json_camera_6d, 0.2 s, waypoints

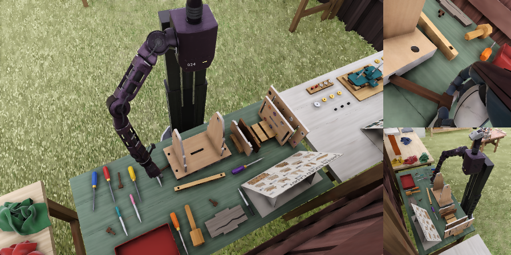R -181 247 1318, 7 39 92, 62 70 -35, 10, tips 13 23 91, 15 55 93, 5 38 53, -9 36 47, -18 35 43. Base. Camera 1300, 1 -50 -87
{"arm": {"position": [-0.181, 0.247, 1.318], "rotation": [0.782, -0.593, 0.194, 0.620, 0.704, -0.347], "gripper": 0.010, "thumb": [0.013, 0.023, 0.091], "index": [0.015, 0.055, 0.093], "middle": [0.005, 0.038, 0.053], "ring": [-0.009, 0.036, 0.047], "little": [-0.018, 0.035, 0.043]}, "base": [0.000, 0.000, 0.000]}

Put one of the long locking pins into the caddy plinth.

{"arm": {"position": [-0.178, 0.248, 1.315], "rotation": [0.780, -0.595, 0.193, 0.622, 0.702, -0.347], "gripper": 0.000, "thumb": [0.016, 0.043, 0.079], "index": [0.019, 0.032, 0.078], "middle": [0.005, 0.037, 0.054], "ring": [-0.009, 0.036, 0.047], "little": [-0.018, 0.035, 0.043]}, "base": [0.000, 0.000, 0.000]}
